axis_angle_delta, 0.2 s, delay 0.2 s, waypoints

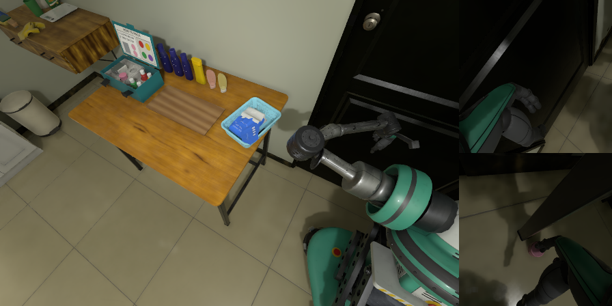R 272 -371 71, -17 35 -92, 46 -80 -39, 96, tips 15 -12 123, 24 106 124, 7 106 125, -10 40 66, -22 39 59. L 451 237 700, -16 5 -99, -89 43 16, 29, tips 15 -24 124, 24 -69 126, 7 -68 125, -10 -40 66, -21 -39 60. Base. Camera -275 482 1528, 41 32 -86, 52 -85 -7

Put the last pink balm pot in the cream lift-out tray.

right position: 0.1 -0.2 0.0; rotation: -0.03 -0.89 0.45 0.2; thumb: 0.0 0.0 0.0; index: 0.0 0.0 0.0; middle: 0.0 0.0 0.0; ring: 0.0 0.0 0.0; little: 0.0 0.0 0.0
left position: 0.0 0.0 0.0; rotation: -0.13 -0.99 0.07 0.4; gripper: 2.8; thumb: 0.0 0.0 -0.1; index: 0.0 0.0 0.0; middle: 0.0 0.0 0.0; ring: 0.0 0.0 0.0; little: 0.0 0.0 0.0
base: 0.0 0.0 0.0
